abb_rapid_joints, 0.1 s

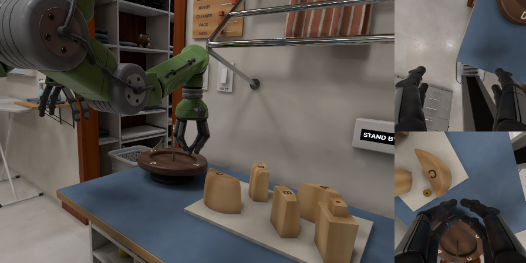R joints 6 -32 82 59 127 139 -13, 443 -232 175, 0 0 -100, -70 71 0, 5, tips 18 -13 147, 18 8 147, -18 9 147, -18 -11 147. L joints -6 -60 96 82 105 164 -159, 349 170 250, 0 0 -100, 0 -100 0, 126, tips 18 74 147, 18 -74 147, -18 -74 147, -18 74 147. Torso joints 822. Base. Camera -302 -556 403, 90 37 -21, 39 -92 4
T_ROB_R: MoveAbsJ [5.6,-32.1,81.7,58.8,127.0,138.9,-13.1], vmax, fine, tool0;
T_ROB_R: g_MoveTo 4.8;
T_ROB_R: Set_thumb [18.4,-12.8,146.7];
T_ROB_R: Set_index [18.4,8.0,146.6];
T_ROB_R: Set_middle [-18.4,9.4,146.6];
T_ROB_R: Set_ring [-18.4,-10.8,146.8];
T_ROB_L: MoveAbsJ [-5.9,-59.9,96.3,81.9,105.4,164.3,-158.7], vmax, fine, tool0;
T_ROB_L: g_MoveTo 126.1;
T_ROB_L: Set_thumb [18.4,74.0,146.6];
T_ROB_L: Set_index [18.4,-74.1,146.5];
T_ROB_L: Set_middle [-18.4,-74.1,146.5];
T_ROB_L: Set_ring [-18.4,74.1,146.5];
Set_torso [821.7];
Set_base [0.0,0.0,0.0];

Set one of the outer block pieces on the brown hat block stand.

T_ROB_R: MoveAbsJ [5.5,-32.2,81.9,58.7,126.9,139.0,-13.2], vmax, fine, tool0;
T_ROB_R: g_MoveTo 0.0;
T_ROB_R: Set_thumb [18.4,-7.8,146.7];
T_ROB_R: Set_index [18.4,4.0,146.6];
T_ROB_R: Set_middle [-18.4,4.4,146.6];
T_ROB_R: Set_ring [-18.4,-5.8,146.8];
T_ROB_L: MoveAbsJ [-5.8,-59.9,96.2,81.9,105.5,164.3,-158.8], vmax, fine, tool0;
Set_base [0.1,0.0,0.0];
